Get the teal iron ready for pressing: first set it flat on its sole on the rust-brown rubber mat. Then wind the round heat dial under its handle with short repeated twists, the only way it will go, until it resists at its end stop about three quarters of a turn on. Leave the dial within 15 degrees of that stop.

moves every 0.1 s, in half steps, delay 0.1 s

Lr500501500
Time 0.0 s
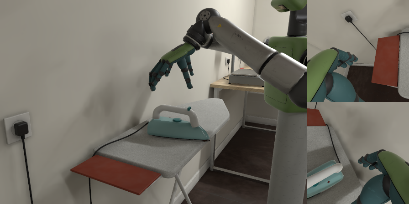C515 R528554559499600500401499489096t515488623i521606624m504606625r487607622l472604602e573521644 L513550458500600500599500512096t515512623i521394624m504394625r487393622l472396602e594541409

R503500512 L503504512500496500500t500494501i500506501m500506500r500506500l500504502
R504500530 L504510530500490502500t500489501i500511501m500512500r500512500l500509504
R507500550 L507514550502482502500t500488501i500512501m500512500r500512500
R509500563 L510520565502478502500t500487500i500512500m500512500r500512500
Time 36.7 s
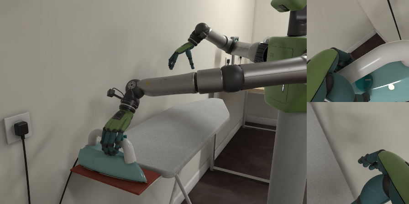C515 R537554613499600500401499490096t515488623i521606624m504606625r487607622l472604602e619532674 L464607467496600499553503585047t515484624i521422626m504422625r487422622l473420609e563545467

Lt500488500i500512500m500512500r500512500l500512500
Lt500499500i500502500m500499500r500506500l500505500
Lt500497499i500503499m500496500
L500502500500504498500t501492498i500505498m500497499
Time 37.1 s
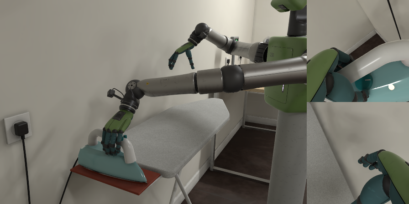C515 R537554613499600500401499490096t515488623i521606624m504606625r487607622l472604602e619532674 L464607466496600499553503585034t515479625i521428626m504430625r487432622l473431609e563545467

L498500500500520500500t501491498
L500500498500540500500t501489498i500509498m500504499r500501500e509482428
L499498496498564500500t501490498r500502500l500502500
L498496498498580500500
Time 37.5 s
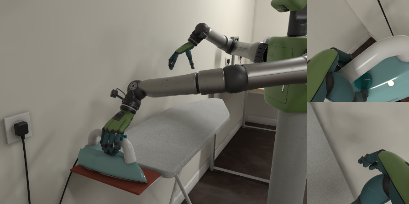C515 R537554613499600500401499490096t515488623i521606624m504606625r487607622l472604602e619532674 L464607466496600500566503575034t515477624i521427625m504428624r487432622l473430609e564543460

L498496498498574500500
L500498500498556502500t501492499i500508499
L500498500500530502500r500501500l500501500
Li499509499
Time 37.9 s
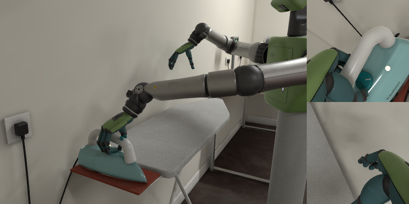C515 R537554613499600500401499490096t515488623i521606624m504606625r487607622l472604602e619532674 L464607466496600499594504533032t515476624i521428625m504430624r487433622l473431609e568543444

L498500500500502500500t501492498i499510498m500501500r500502500l500502500
Lt501491498
L500500500
Lt501492499i500507499
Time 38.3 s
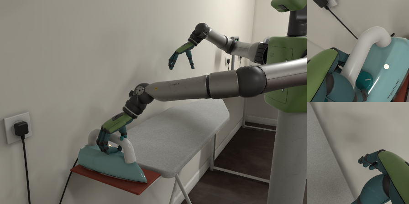C515 R537554613499600500401499490096t515488623i521606624m504606625r487607622l472604602e619532674 L464607466496600499596504529032t515477624i521428626m504431624r487435622l473433609e569543443

L500498500500496500500t500497500i500502500
L500496500502494500500t500501500i500499500m500499500r500499500l500499500
L500496500502492500500t500502500i500499500m500498500r500498500l500498500
L500498500500486500500t500502500i500498500m500497500r500497500l500497500e494490511
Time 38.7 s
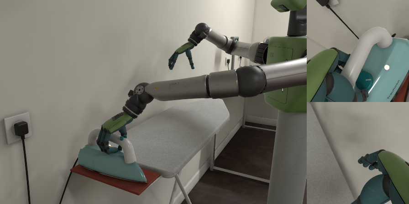C515 R537554613499600500401499490096t515488623i521606624m504606625r487607622l472604602e619532674 L464606466496600500595504532034t514478624i521427626m504431624r487435622l473433609e568543443

L502500502500472500500t500503500i500497500m500497500r500496500l500496500
L502502502502456500500t500506500i500494500m500494501r500493500l500492500
L502504502502440498500i500496500r500489500l500490500
L500504502502430498500t501503500
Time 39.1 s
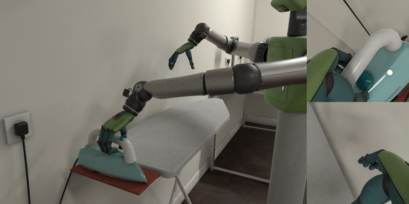C515 R537554613499600500401499490096t515488623i521606624m504606625r487607622l472604602e619532674 L464606466496600500584503555043t514482624i521422626m504425625r487429622l473426609e567541448

L501502504502438500500i500500499m500498500
L500502502502452500500
L500502500500472500500
hold
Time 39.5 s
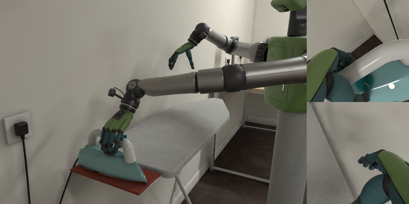C515 R537554613499600500401499490096t515488623i521606624m504606625r487607622l472604602e619532674 L464606467496600500554502584047t515484624i521422625m504423625r487422622l473421609e563544465

hold
hold
L500502502t500496500i500502500m500502500r500503500l499503500
L500504500t500491500i500508500m500508500r500509500l499509500
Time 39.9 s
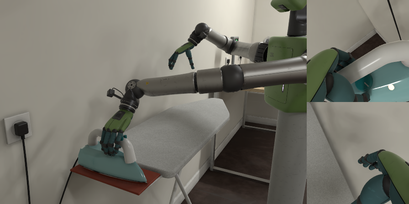C515 R537554613499600500401499490096t515488623i521606624m504606625r487607622l472604602e619532674 L464607467496600500553503585047t515484624i521422625m504422625r487422622l473421609e563545468

Lt500488500i500512500m500511500r500512500l500512500
Lt500494500i500508500m500507500r500505500l500503500
Lt500497499i500499500m500497500l500499500
L500502500500504500500t501492498i500501499
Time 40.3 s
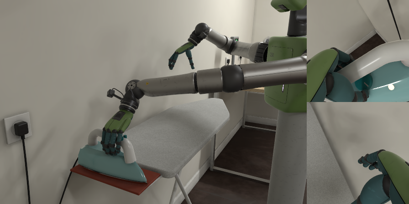C515 R537554613499600500401499490096t515488623i521606624m504606625r487607622l472604602e619532674 L464607466496600499553503585034t515478625i521428626m504430625r487431622l472429609e563545468

L500502500500518500500t501489497i499503498m501498499
L500498498498538500500t501491498e508484433
L499498496498560500500t501490498i500508499m500504500r500503500l500503500e516480411
L499496494498574500500m500503500e522486409
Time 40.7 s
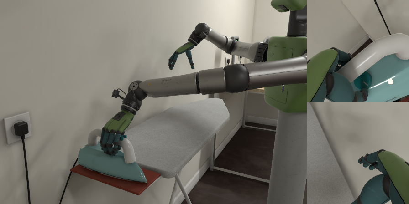C515 R537554613499600500401499490096t515488623i521606624m504606625r487607622l472604602e619532674 L464607467496600499569503572034t515476624i521426625m504428624r487430622l472428609e564544460

L497494497498568500500e521494428
L498496498498552500500m500501500e517500453
L498498500500528500500t501490498l500501500e509500476
L500500500502510502500t500490498m500501500
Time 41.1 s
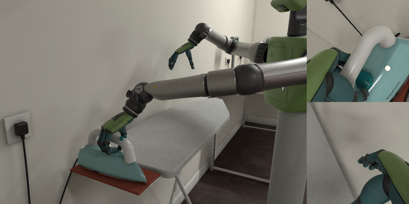C515 R537554613499600500401499490096t515488623i521606624m504606625r487607622l472604602e619532674 L464607466496600499593504536032t516476624i521427625m504431625r487433622l472431609e568542445

hold
hold
L498496500t499492499i500506499
L498494500t500497500i500502500
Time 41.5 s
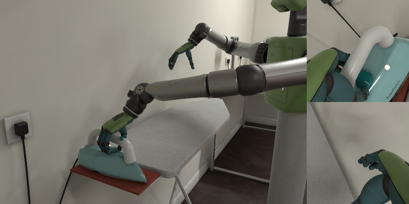C515 R537554613499600500401499490096t515488623i521606624m504606625r487607622l472604602e619532674 L464607466496600500594504534032t517476624i521427625m504431625r487433622l472431609e568542444

Lt500501500i500499500m500499500r500499500l500499500
L500496500i500498500m500498500r500498500l500498500
L500496500500496498500t500502500i500497500m500497500r500497500l500497500
L498490502499490496500t500503500i500497500m500497500r500497500l500497500
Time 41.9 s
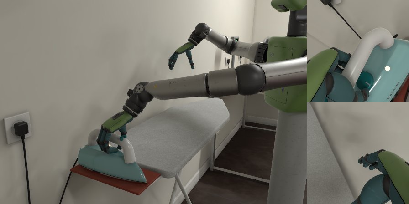C515 R537554613499600500401499490096t515488623i521606624m504606625r487607622l472604602e619532674 L464606466496600500594504535034t517477624i521426625m504430625r487432622l472430609e568542444

L497482505501484496500t500508500i500493500m500492500r500490500l500490500
L497472505501480496500t499513500i500488500m500487501r500487500l500485500
L497450505501474496500t499517500i500485500m500483501r501485500l500482499
L501430506500472498500t499518500i500483500m500482500r501482500l500484497
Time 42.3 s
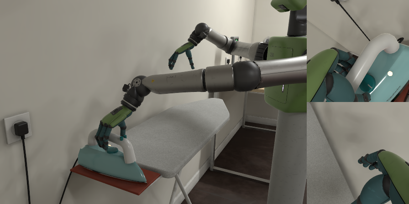C515 R537554613499600500401499490096t515488623i521606624m504606625r487607622l472604602e619532674 L464601467499600500588501547054t516487625i521416626m504419625r487420622l472417609e566540448

L514418509500474498500t500518500i500484500m500483500r500483499l500486495
L531418512500478498500t500516498i500489499m500484499r500485499l500488494e506446489
L556436521500488498500t500510498i500493498m500489500r500490500e516446460
L573456527500496500500r500493500
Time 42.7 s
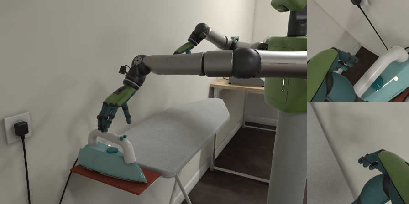C515 R537554613499600500401499490096t515488623i521606624m504606625r487607622l472604602e619532674 L468584469500600500579500562096t515509624i521398626m504397625r488399622l472398604e566530450

L576470529r500495500
L569476528t500501500
L556482523r500499500l500501501
L540486516
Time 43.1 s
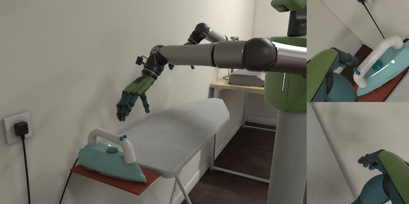C515 R537554613499600500401499490096t515488623i521606624m504606625r487607622l472604602e619532674 L483577475499600500578501563096t515512623i521399626m504393625r487393622l472396602e571523438

L522494509l500499500
L507498505500500498500
hold
hold
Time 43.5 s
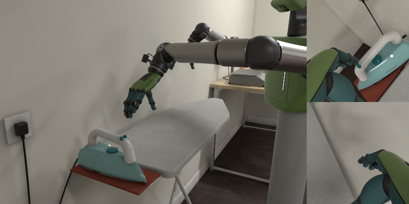C515 R537554613499600500401499490096t515488623i521606624m504606625r487607622l472604602e619532674 L488576477500600500578500563096t515512623i521399626m504393625r487393622l472396603e573522436

hold
hold
hold
hold
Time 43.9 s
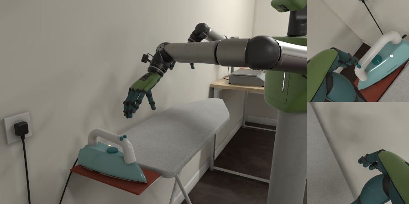C515 R537554613499600500401499490096t515488623i521606624m504606625r487607622l472604602e619532674 L487576477500600500578500563096t515512623i521399626m504393625r487393622l473397603e573522436

hold
hold
hold
hold
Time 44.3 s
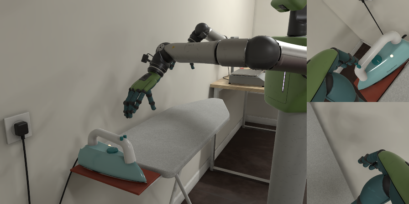C515 R537554613499600500401499490096t515488623i521606624m504606625r487607622l472604602e619532674 L487576477500600500578500563096t515512623i521399626m504393625r487393622l473397603e573522436

done
